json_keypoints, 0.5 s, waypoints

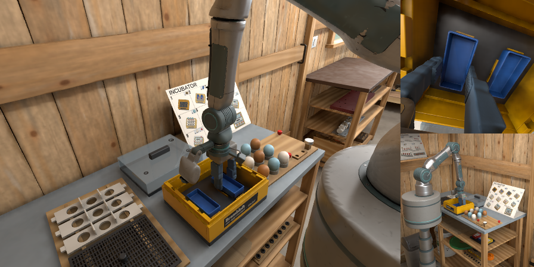R 425 189 888, 0 0 -100, -33 94 0, 49. Base. Camera -115 449 1420, 82 -30 -49, -37 -93 -5
{"arm": {"points": [425.5, 188.9, 1008.4, 436.9, 156.8, 888.3, 414.1, 221.7, 888.5]}, "base": [0.0, 0.0, 0.000]}

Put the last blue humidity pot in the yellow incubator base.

{"arm": {"points": [425.6, 188.9, 998.6, 436.1, 159.4, 878.6, 415.1, 218.9, 878.7]}, "base": [0.0, 0.2, 0.000]}
